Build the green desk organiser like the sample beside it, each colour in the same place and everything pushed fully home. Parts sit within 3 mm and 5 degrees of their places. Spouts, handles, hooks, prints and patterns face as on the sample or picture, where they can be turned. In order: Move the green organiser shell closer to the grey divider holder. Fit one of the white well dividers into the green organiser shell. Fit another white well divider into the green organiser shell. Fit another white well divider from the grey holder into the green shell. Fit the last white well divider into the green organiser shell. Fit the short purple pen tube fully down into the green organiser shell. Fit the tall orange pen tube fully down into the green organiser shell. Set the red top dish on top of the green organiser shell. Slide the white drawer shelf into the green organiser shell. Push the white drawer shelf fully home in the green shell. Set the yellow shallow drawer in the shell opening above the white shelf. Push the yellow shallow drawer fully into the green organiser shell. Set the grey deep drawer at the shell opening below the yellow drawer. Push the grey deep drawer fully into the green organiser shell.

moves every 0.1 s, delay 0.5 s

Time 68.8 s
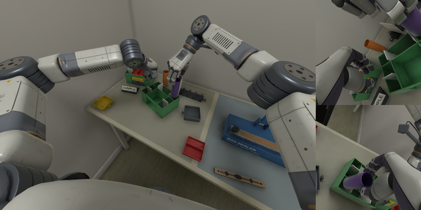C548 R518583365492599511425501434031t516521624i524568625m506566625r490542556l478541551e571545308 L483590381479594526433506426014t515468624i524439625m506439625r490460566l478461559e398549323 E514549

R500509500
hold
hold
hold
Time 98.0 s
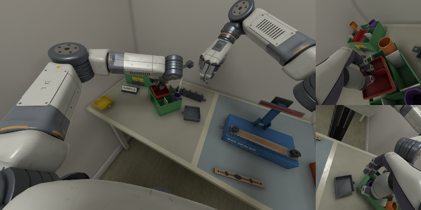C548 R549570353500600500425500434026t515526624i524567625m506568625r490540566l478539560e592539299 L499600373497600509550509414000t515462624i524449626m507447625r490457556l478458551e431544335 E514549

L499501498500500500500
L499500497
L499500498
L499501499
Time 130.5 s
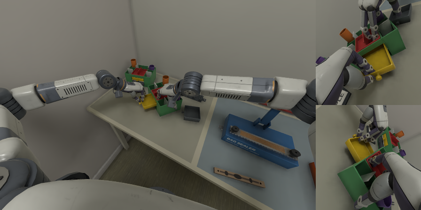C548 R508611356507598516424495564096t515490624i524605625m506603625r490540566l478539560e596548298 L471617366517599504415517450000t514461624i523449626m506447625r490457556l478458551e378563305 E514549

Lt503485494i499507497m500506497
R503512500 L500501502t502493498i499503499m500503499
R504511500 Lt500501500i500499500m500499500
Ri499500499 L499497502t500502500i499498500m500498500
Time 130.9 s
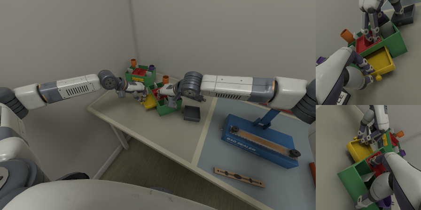C548 R508611356507598516424495564096t515490624i524603625m506603626r490540566l478539560e596548298 L473617366517598505417517447000t514461624i523449626m506447625r490457556l478458551e379563306 E514549

R503511500m502496501 L498492502t500504500i500495500m500496500
L497489502t501507500i501489500m500492500r500502502l500501502e497492498
Ri500501499 L498491501t501505500i500489499r500502504l500501503
Ri500502498 L499495501t501502500i500494500m500496500r500502507l501502506
Ri500503498m501496501 Li500499500l500501504
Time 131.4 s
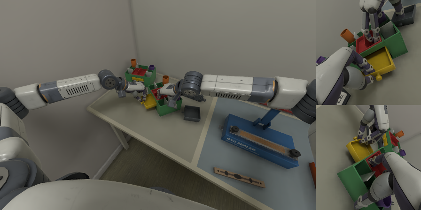C548 R508611356507599516424495564096t515490624i524603625m507604626r490540566l478539560e596548298 L473616367517598504417517447001t514463625i523448626m506446625r490457556l478458551e379563306 E514549

Ri500504498 Lr500500503l500500503
Ri500505497 Lr500500502l500500502
Ri501505497 L500501501500499499500t500494500i500506500m500505500r500501503l501501503
Ri501506497 L499501500499496497500t500495500
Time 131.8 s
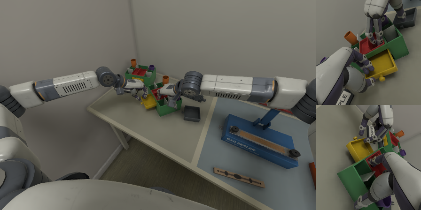C548 R508611356507599515424495564096t515490624i523602626m507604625r490540566l478539560e596548298 L472612367517598505417517447016t515469625i524438625m506438625r490459559l478459553e378561305 E514549

Ri501506497m500495502 L498500498497491493500t500495500i500506500m500505500
Ri501507497 L496500494495482487500t500495500i500506500m500505500
Ri501507497 L495499490493475482500t500495500i500506500m500505500
Ri501507496 L495499487493475481500t500495500m500505500e484508474
Ri501506497 L496499487493476481500t500496499i499504499m500502499e486513474
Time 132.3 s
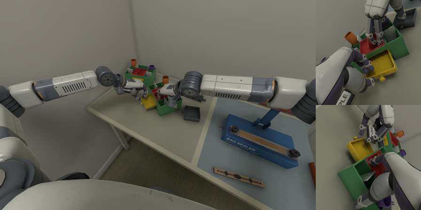C548 R508611356507599515424496564096t515490624i523603625m507604625r490540566l478539560e596548298 L472612367517598505417517447013t515467625i524439626m507439625r490459564l478460558e377561305 E514549

Ri501505497 L496500488493476481500t500491497i499505498m499504498r500499498l500500499e489516475
Ri500501499 L496499489493476481500t501486495i498507497m499507497r500500497l501500497e491514477
Ri500497501m500494502 L497499489493476482500t501491497i499505498m500504498r500500497e493510482
L497501488493475482500t501497499i499502499m500501500r500500497e495510485
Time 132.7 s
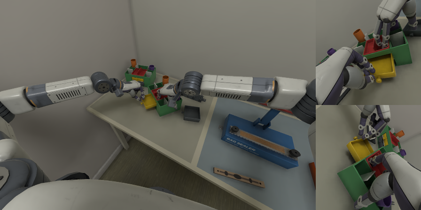C548 R508611356507599515423496564096t515490624i524606624m507604625r490540566l478539560e596548298 L472611364532594505435526428000t515460625i524447626m507446625r490460566l479461559e373561298 E514549

Ri500498501 L498504488493473480500r500500497l500500498
L499512490493476481500
Ri500499500 L503523493495482486500r500499498l500499498
L504529498497489492500
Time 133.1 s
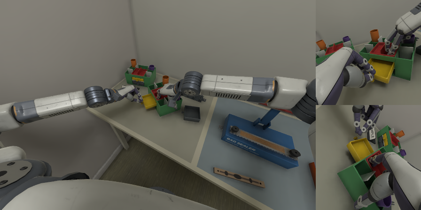C548 R508611356507599515423496564096t515490624i524607624m507604625r490540566l478539560e596548298 L471610358554583511471531409000t515457624i524450625m506449625r490460564l479461558e368566288 E514549

L504526501
Ri500498501m500495502 L506517503499499499500r500499500
R502512499 L510508505
Ri500497501 L514502508
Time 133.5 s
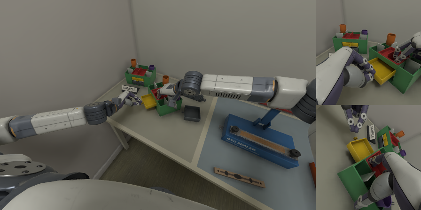C548 R508611356507599515423496564096t515490624i524604625m506604625r490540566l478539560e596547298 L470611353568568526513524404000t515457624i524449625m506448625r490460561l479461555e367572282 E514549

R502513499 L518501510
Rm501495502 L520501511
L522501511
Rm502496502 L523501511
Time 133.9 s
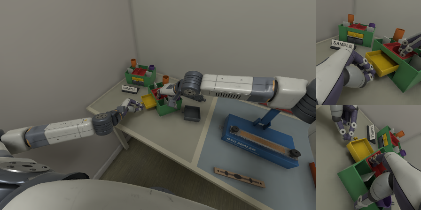C548 R508611356507599515423496564096t515490624i524605625m506604625r490540566l478539560e596547298 L472620353570564531524520405000t515457624i524449625m506448625r490459560l479460554e370582282 E514549

L523501511t501496499
L522501510e518513514
L518501508i501500500e515509512
Rm503497502 L513501506t500496498
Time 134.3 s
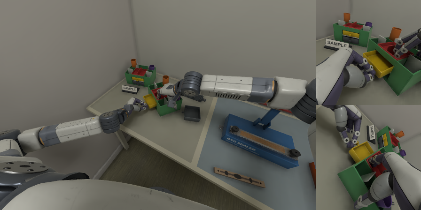C548 R508611356507598516424495564096t515490624i523604625m505603625r490540566l478539560e596548299 L479620356570564531524520405000t515458624i523451625m506449625r490459560l479460554e375589286 E514549

hold
hold
Lt501496499
Rm504499502
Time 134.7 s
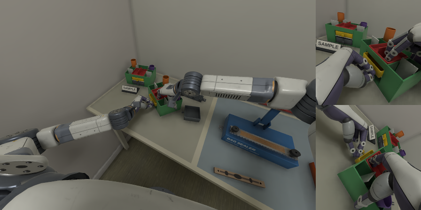C548 R508611356507598516424495564096t515490624i523603625m505603625r490540566l478539560e596548298 L487620359570564531524520405000t515458624i523451625m506449625r490459560l479460554e382596291 E514549

R502506499 L501497501t501498499i501497501m500499500r500500501l500500501
R502494501i501499500 L495492499t500506500i502490502m500493500r500500502l500500502
R504479503m504499501 L489481497501502501500t500514500i502483501m500486500r500501505l501502503
R507465505i500501500m501500500e501477497 L485469493502504502500t500517501i501483501m500484501r500501505l501502503
R514460504i500502500m498502498e508476492 L491464490503510505500t500512500i500488499r500501503l500501503
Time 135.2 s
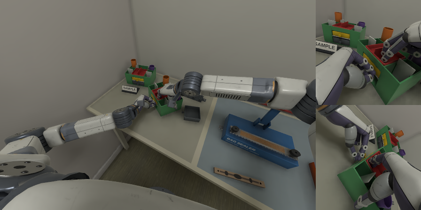C548 R508611357507598516424495565096t515490624i523603625m505602626r490540566l478539560e596548298 L489620361570564532524520405000t514459624i524452624m506449625r490459560l479460554e384597292 E514549

R523464504m497502498e514481488 L504470491505517508500i499494500m500495500r500500502
R535469506e521487483 L519479494507525512500t501501500i498498500
R546472507e525490479 L531486496509532516500
R552473507 L537489497510536518500
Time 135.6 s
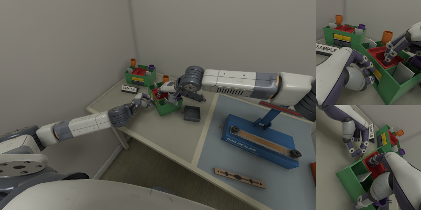C548 R509606356509599513424499565096t515490624i524602625m509602627r490540566l478539560e596545297 L486615359570565531522521405012t514466624i525440626m506440625r490459563l479461557e381594291 E514549

R554472506 L539490496511537518500
R555472506 L540490495511537517500
R554473506 L540490495511537518500
R549475506 L540491495511536518500
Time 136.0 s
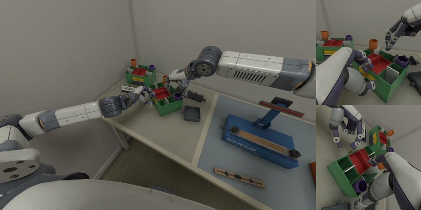C548 R521591359510599513424500565096t515490624i524603625m507604625r490540566l478539560e601537293 L490604355567572517492529405028t515475624i524431626m506432625r490460566l479461559e376581294 E514549

R544478506e512497485 L541491494511537518500
R533484504e507495490 L541492493511537518500
R522489503 L540494492511537518500
R512494501 L538503492510535516500
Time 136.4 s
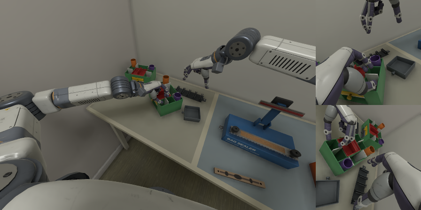C548 R543580361510599512424499565096t515490624i524603625m506604625r490540566l478539560e613536283 L505600353550586498439534428028t515475624i523431626m506432625r490460566l479461559e385571310 E514549

L533518493509530514500
L524531495507522510500
R499500500 L514541497504513507500
L506539499502506503500e513516500
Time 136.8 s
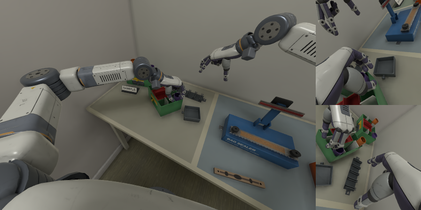C548 R559571363510599512424500564096t515490624i524603625m506604625r490540566l478539560e618535276 L521597350522597493405520475028t515475624i523431626m506432625r490460566l479461559e404560326 E514549

L502530500e505512499
L500516500
R500500500 L500507500
hold
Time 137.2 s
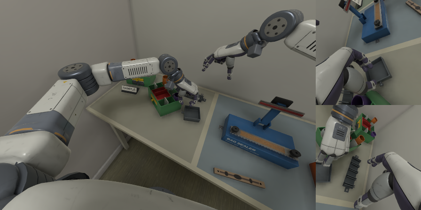C548 R561570364510599512424500565096t515490624i524603625m506604625r490540566l478539560e618535275 L532606348502600499401502515028t515475624i523431626m506432625r490460566l479461559e427560334 E514549

hold
hold
hold
L499499500
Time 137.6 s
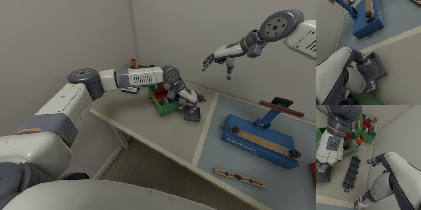C548 R561570364510599512424500565096t515490624i524603625m506604625r490540566l478539560e619535275 L533617348500600500402500518028t515475624i523431626m506432625r490460566l479461559e431565334 E514549

L499498499
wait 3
L500505500t500495500i500506500m500505500
L500510500
L500516499t500495500i500507499
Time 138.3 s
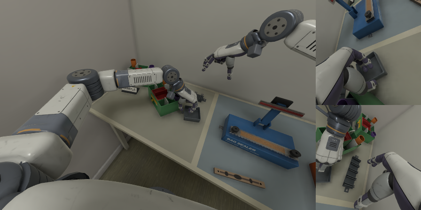C548 R561570364510599512424500565096t515490624i524603625m506604625r490540566l478539560e619535275 L533617348501600500402501518028t515475624i523431626m506432625r490460566l479461559e431565334 E514549

L500519500t500496500i500507499m500505500
L500517500t500496500i500506500m500505500
L500512500t500496500
L500506500t500496500i500505500m500505500
Lt500496500i500506500m500505500
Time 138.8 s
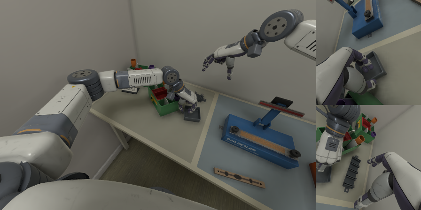C548 R561570364510599512424500565096t515490624i524603625m506604625r490540566l478539560e619535275 L533618348500600500402500518021t515471624i523436626m506435625r490460566l479461559e431566334 E514549

Lt500495500i500506500m500505500
Lt500495500m500505500
Lt500498500i500502499m500502500
Lt500494498i499504498m500502499r500500499
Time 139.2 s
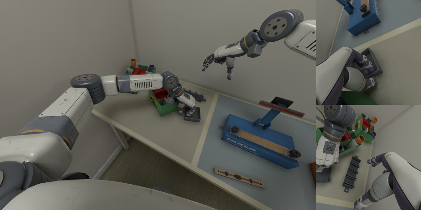C548 R561570364510599512424500565096t515490624i524603625m506604625r490540566l478539560e619535275 L533625347500600500402500518010t515467624i523442626m506441625r490460566l479461559e431570333 E514549

L500501500t501488495i498507497m500504497r500500497l501499498
Lt501484493i498509496m500506496
Li498508497r500500497l501499497
Lt502485495i498509497m499506497r500500497
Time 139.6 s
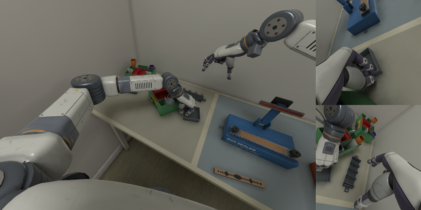C548 R561570364510599512424500565096t515490624i524603625m506604625r490540566l478539560e619535275 L533625348501600500402501518001t515463625i524447626m506446625r490460566l479461559e432570333 E514549

Ll500500498
Lr500500497l500500498
Rt500497499i500502499m500503500 L500498500
L500491500r499500497l500499498
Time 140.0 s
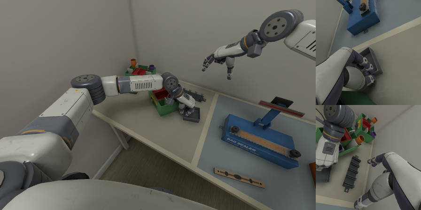C548 R561570364510599512424500565096t515490624i524603625m506604625r490540566l478539560e619535275 L533626348500600500402501518000t515461624i524448625m506447625r490460564l479461558e432570333 E514549

L500481500
L499466500r500499497l500499498e499479504
L497452500
L493440501500499500500
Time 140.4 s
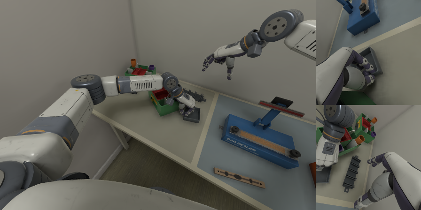C548 R561570364510599512424500565096t515490624i524603625m506604625r490540566l478539560e619535275 L533626348501600500402501518000t515462624i524449626m506447625r491460561l479460555e432570333 E514549

R499500500 L487436501500497499500r499499499l500499499
R494504499 L477438501500495498500e475469497
R487508498 L465445501500492498500
R476514497 L450460502499489497500r500499499l500500499
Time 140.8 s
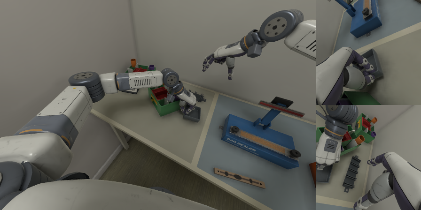C548 R561570364510599512424500565096t515487623i524601626m507606625r490540566l478539560e619535275 L533618347500600500402500518000t515461624i524449626m506447625r490459558l478459553e431566334 E514549

R467519496 L440478502499487496500
R457526495 L433499503499486496500e433504469
R451529494 L433514503500485496500e434507462
R449530493 L435523503499485496500
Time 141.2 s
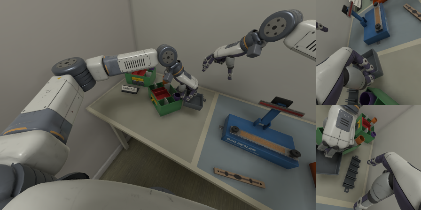C548 R560571364510599512424500565096t515487623i524601626m506606625r490540566l478539560e618535276 L528592348502600500401502514000t515461624i524449626m506447625r490458557l478458552e424553334 E514549

R449531493e478503522 L436527503499486496500
R449530493e474502524 L438531504500486496500
R450530493e474505523 L442537504500486496500
R456526494e473507522 L455544506500488496500
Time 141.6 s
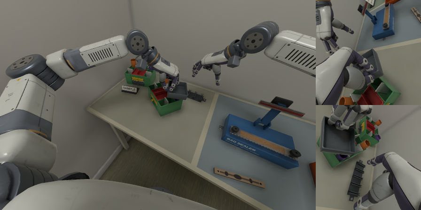C548 R548579362510599512424500565096t515487623i524601626m506606625r490540566l478539560e615536280 L504582349507600501400507496000t515461624i524449626m506447625r490457556l478458551e400550324 E514549

R465522495 L470551508499490497500
R476516497 L489553510499493499500
R485511498 L503549509
R493505500 L510537507501499500500
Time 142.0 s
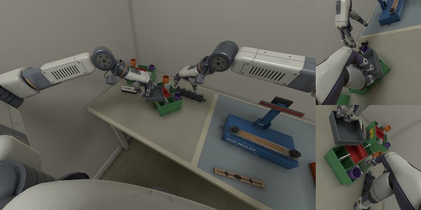C548 R526591359510599512424500565096t515487623i524601626m506607625r490540566l478539560e606537289 L478593350513599503404513475000t515461624i524449626m506447625r490457556l478458551e377555304 E514549

R498501500 L508523505
L505509502
Lt503485494i497509496
hold
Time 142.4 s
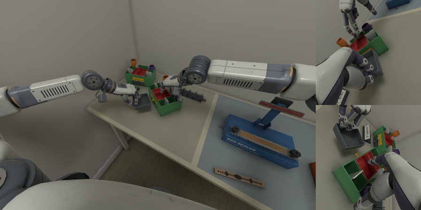C548 R511600357510599512424500565096t515487623i524601626m506607625r490540566l478539560e597540296 L465613353517598504410517461000t515461624i524449626m506447625r490457556l478458551e370558294 E514549

hold
Rt500503501i500502499m500497500
hold
hold
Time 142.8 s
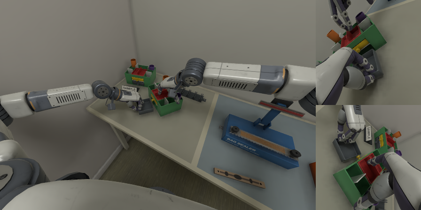C548 R509602356510599512424500565096t515487623i524601626m506607625r490540566l478539560e595541297 L468624355517598505410517460000t515461624i524449626m506447625r490457556l478458551e373563298 E514549

hold
R500507500 L502500501502499499500
R500514500 L504500501503498498500
R500521500
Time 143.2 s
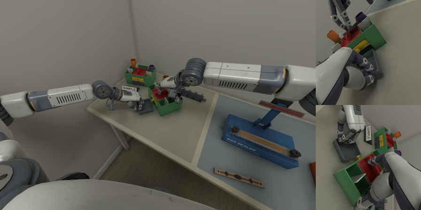C548 R509602356510599512424500565096t515488623i524601626m506606625r490540566l478539560e595541297 L468624355517598505410517460000t515461624i524449626m506447625r490457556l478458551e373562298 E514549

R500523499 L501500500501499499500
R500520498
R500516497e499506501
R501511497
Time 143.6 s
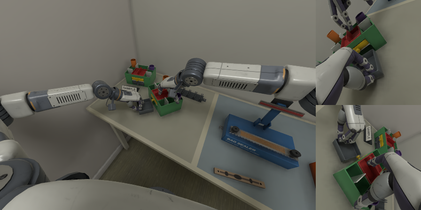C548 R509602356510599512424500565096t515490624i523599626m506604625r490540566l478539560e596541297 L468624355517598506410518460000t515461624i524449626m506447625r490457556l478458551e373563298 E514549

Ri502505498
hold
R500509499i503505498
Rm501498501
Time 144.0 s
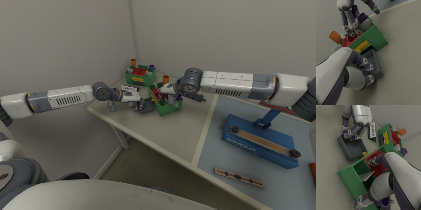C548 R509611356510599513424499565096t515490624i523599626m506604625r490540566l478539560e595546298 L469624355519598508411520459000t515461624i524449626m506447625r490457556l478458551e373563297 E514549

hold
Ri504505498
Ri504506498m501497501 L500501502
Ri504506497
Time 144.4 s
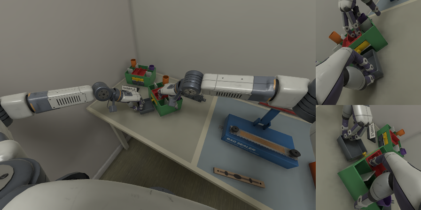C548 R509611356508599514424497565096t515490624i522601626m506605625r490540566l478539560e596546298 L469624355519598508411520459000t515461624i524449626m506447625r490457556l478458551e372563298 E514549

Ri504506497
Ri503505497m501496501
Ri503505497
R500510499i503506497 L501501502
R500512498i503506497 L504501503
Ri503507496m501496501 L506501504
Ri503507496 L506501504e504498506
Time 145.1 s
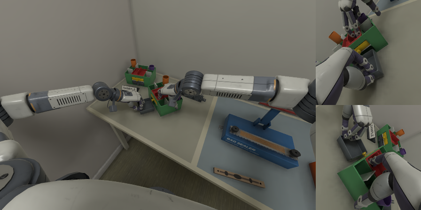C548 R509611356508599515424496565096t515490624i524603625m506604625r490540566l478539560e596547298 L469624356519598508411521459000t515461624i524449626m506447625r490457556l478458551e373563298 E514549

R500512499i503507496 L504502504
Ri502507496m502495502 L501504503
Ri502507496m502495502 L500504503t504485495i497510496
Ri501507496m502494502 L499503505
Ri501506497m502494503 L501501505500499500500
